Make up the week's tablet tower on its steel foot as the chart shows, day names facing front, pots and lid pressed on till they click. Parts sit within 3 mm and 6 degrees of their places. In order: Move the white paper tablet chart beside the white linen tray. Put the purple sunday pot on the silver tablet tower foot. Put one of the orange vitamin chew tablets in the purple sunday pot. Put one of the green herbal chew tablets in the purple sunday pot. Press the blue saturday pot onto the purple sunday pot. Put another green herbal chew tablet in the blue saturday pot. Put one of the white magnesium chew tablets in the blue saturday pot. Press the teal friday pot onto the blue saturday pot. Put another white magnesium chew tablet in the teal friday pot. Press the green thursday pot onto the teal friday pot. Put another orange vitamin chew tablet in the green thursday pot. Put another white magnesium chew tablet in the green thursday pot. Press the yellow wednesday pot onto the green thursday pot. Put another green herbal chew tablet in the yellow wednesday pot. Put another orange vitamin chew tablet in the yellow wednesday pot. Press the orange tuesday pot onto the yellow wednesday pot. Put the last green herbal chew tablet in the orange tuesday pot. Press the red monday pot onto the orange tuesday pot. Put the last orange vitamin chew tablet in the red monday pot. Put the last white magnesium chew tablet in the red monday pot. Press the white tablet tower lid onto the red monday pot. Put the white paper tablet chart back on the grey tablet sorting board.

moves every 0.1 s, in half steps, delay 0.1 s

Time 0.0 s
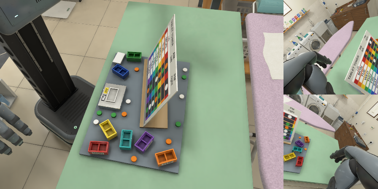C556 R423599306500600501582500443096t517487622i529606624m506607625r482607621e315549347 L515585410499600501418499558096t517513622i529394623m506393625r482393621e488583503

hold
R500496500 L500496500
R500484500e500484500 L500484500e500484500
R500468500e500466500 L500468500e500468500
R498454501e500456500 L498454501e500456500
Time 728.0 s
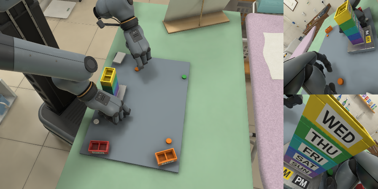C556 R467665343498600494596500471015t517524608i526569609m506544575r487540567e400547322 L488656394508600505453500588015t517476607i526432609m506456575r487459567e468616504

R499438498510500497500
R498446501506500499500
R499462503e492466507
R500482500
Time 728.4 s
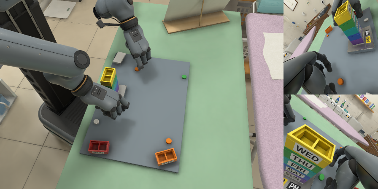C556 R467654343500600500596500471015t517524608i526569609m506544575r487540567e394539321 L488656394508600505453500588015t517476607i526432609m506456575r487459567e468616504

hold
hold
hold
R500516500496500500500
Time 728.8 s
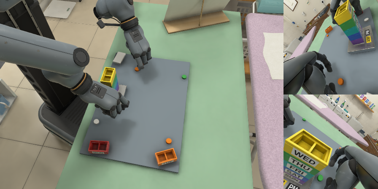C556 R467653343499600500596500471015t517524608i526569609m506544575r487540567e393537322 L488656394508600505453500588015t517476607i526432609m506456575r487459567e468616504

R501534502492500502500
R501548502490500503500
R503552501490500503500
R501544502494500501500
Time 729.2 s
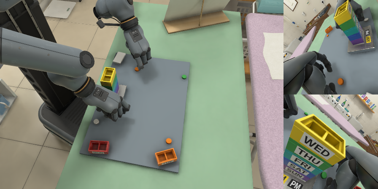C556 R467661343498600494596501471015t517524608i526569609m506544575r487540567e397542322 L488656394508600505453500588015t517476607i526432609m506456575r487459567e468616504

R498530501496500500500
R497518499
R500512500
R500510500
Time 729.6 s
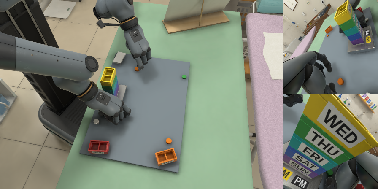C556 R467666343497600491596500471015t517524608i526568609m506544575r487540567e400547322 L488656394508600505453500588015t517476607i526432609m506456575r487459567e468616504

hold
hold
R497492499504500500500
R497474499510500497500
R501452497511498496500
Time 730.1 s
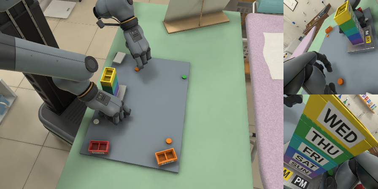C556 R467666343497600493596500470015t517525608i526568609m506544575r487540567e400547322 L488656394508600505453500588015t517476607i526432609m506456575r487459567e468616504

R500438500510498497500
R498446501506500499500
R498462501
R502482499
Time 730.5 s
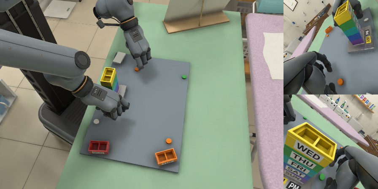C556 R467655343500600499596500471015t517524608i526568609m506544575r487540567e394539321 L488656394508600505453500588015t517476607i526432609m506456575r487459567e468616504

hold
R500500500
hold
R498502501
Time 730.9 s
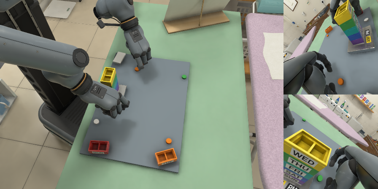C556 R467653342500600500596500471015t517524608i526568609m506544575r487540567e393537322 L488656394508600505453500588015t517476607i526432609m506456575r487459567e468616504

R499516503496500500500
R501534502492500502500
R500548500490500503500
R499554503490500503500
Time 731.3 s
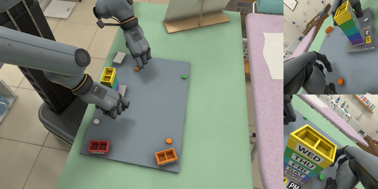C556 R467656343499600497596500471015t517524608i526568609m506544575r487540567e395540322 L488656394508600505453500588015t517476607i526432609m506456575r487459567e468616504

R499544503492500502500
R498530501496500500500
R500518500
R500514500
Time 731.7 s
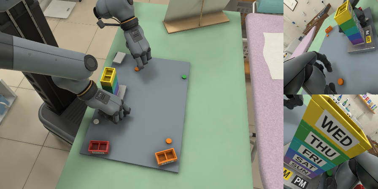C556 R467666343497600491596500471015t517524608i526568609m506544575r487540567e400547322 L488656394508600505453500588015t517476607i526432609m506456575r487459567e468616504

hold
hold
hold
R497492499504500500500
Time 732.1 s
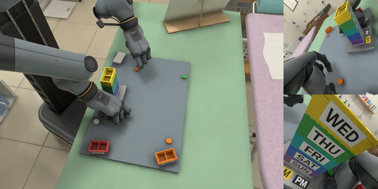C556 R467666343498600491596499471014t517525607i526568608m506544575r487540567e400548322 L488656394508600505453500588015t517476607i526432609m506456575r487459567e468616504

R497476499511500498500
R499452498511500498500
R500438500510500497500
R501444502506500499500
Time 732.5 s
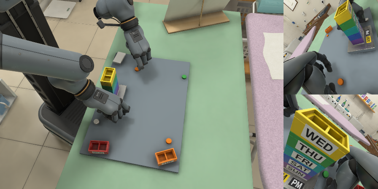C556 R467659343499600498596500471015t517524608i526568609m506544575r487540567e396544321 L488656394508600505453500588015t517476607i526432609m506456575r487459567e468616504

R500464500
R500482500
hold
hold
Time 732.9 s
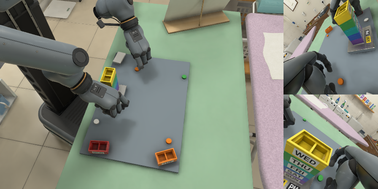C556 R467653343499600499596501471015t517524608i526568609m506544575r487540567e393537321 L488656394508600505453500588015t517476607i526432609m506456575r487459567e468616504

hold
R500516500496500500500
R500536500492500502500
R502550499492500502500
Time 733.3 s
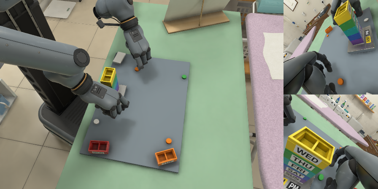C556 R467655343499600497596500471015t517524608i526568609m506544575r487540567e393538321 L488656394508600505453500588015t517476607i526432609m506456575r487459567e468616504

R503554501491500501500
R500544500491500501500
R498528501
R498518501
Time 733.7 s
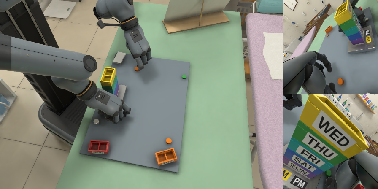C556 R467665343497600492596500471015t517524608i526568609m506544575r487540567e398547322 L489656394508600505453500588015t517476607i526432609m506456575r487459567e468616504

R498514501
R500510500
R500510500
hold
hold
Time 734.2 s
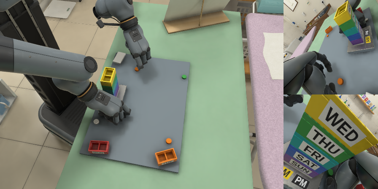C556 R467667343498600491596499471014t517525607i526568608m506544575r487540567e399549322 L488656394508600505453500588015t517476607i526432609m506456575r487459567e468616504

R497494499504500500500
R497476499509500499500
R501452497511500498500e478458499
R500436500511500498500e476446503
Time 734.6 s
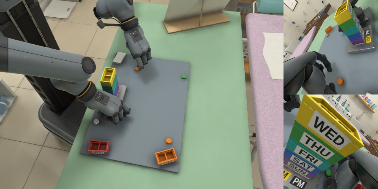C556 R467663343498600496596500471015t517524608i526568609m506544575r487540567e397547321 L489656394508600505453500588015t517476607i526432609m506456575r487459567e468616504

R501444502e481454504
R498462501e489468504
R500482500
hold
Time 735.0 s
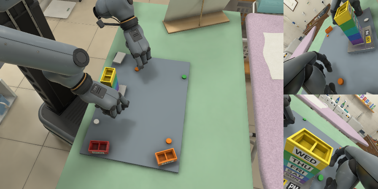C556 R467653343499600499596500471015t517524608i526568609m506544575r487540567e393538322 L488656394508600505453500588015t517476607i526432609m506456575r487459567e468616504

hold
hold
R500516500497500499500
R501534502494500501500
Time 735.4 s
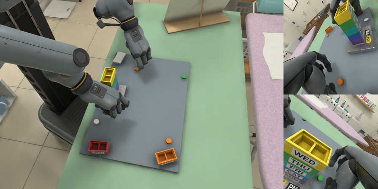C556 R467653343499600499596501471015t517524608i526568609m506544575r487540567e393537322 L488656394508600505453500588015t517476607i526432609m506456575r487459567e468616504

R501550502490500503500
R501554502489500502500
R498544501493500500500
R498528501496500500500
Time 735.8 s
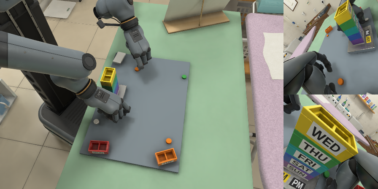C556 R467664343497600493596500471015t517524608i526568609m506544575r487540567e398545322 L489656394508600505453500588015t517476607i526432609m506456575r487459567e468616504

R500518500
R500514500
hold
hold
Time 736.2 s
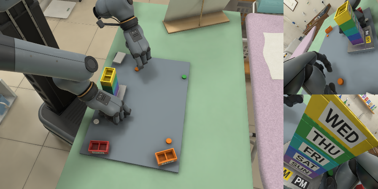C556 R467666343498600491596500471014t517525607i526568608m506544575r487540567e400548322 L488656394508600505453500588015t517476607i526432609m506456575r487459567e468616504

R497494499506500499500
R497476499511500498500
R499450498512500497500
R500438500510500497500
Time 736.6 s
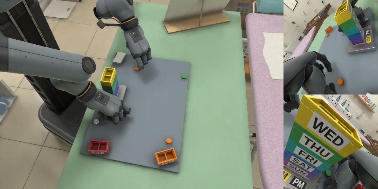C556 R467663343499600496596500471015t517524608i526568609m506544575r487540567e397547321 L489656394508600505453500588015t517476607i526432609m506456575r487459567e468616504

R500446500e481454504
R498464501503500501500
R500482500
R502494499
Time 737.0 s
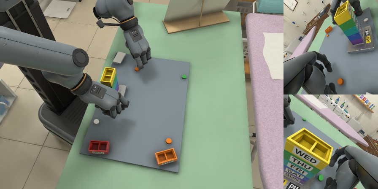C556 R467653343500600500596500471015t517524608i526568609m506544575r487540567e393538321 L488656394508600505453500588015t517476607i526432609m506456575r487459567e468616504

hold
hold
R499516503496500500500
R499536503491500501500
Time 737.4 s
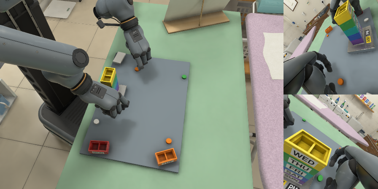C556 R467653343500600500596500471015t517524608i526568609m506544575r487540567e393537322 L488656394508600505453500588015t517476607i526432609m506456575r487459567e468616504

R500550500490500503500
R500554500490500503500
R500544500492500502500
R500528500494500501500
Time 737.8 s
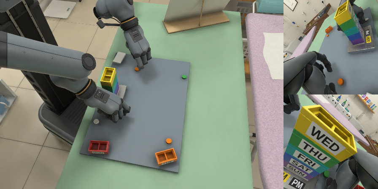C556 R467664343497600493596500471015t517524608i526568609m506544575r487540567e398545322 L489656394508600505453500588015t517476607i526432609m506456575r487459567e468616504

R500518500
R499514503
hold
hold
